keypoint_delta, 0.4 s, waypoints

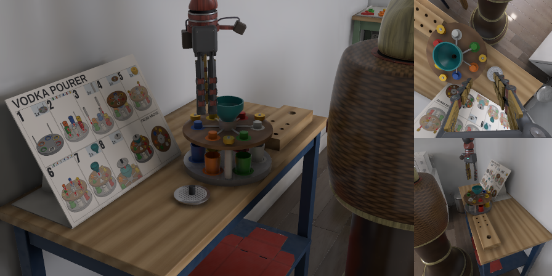R -6 409 1121, 2 100 1, 10 1 -99, 55. Camera 1448, 0 41 91, 100 1 0

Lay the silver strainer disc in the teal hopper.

R469573440500501473495500523
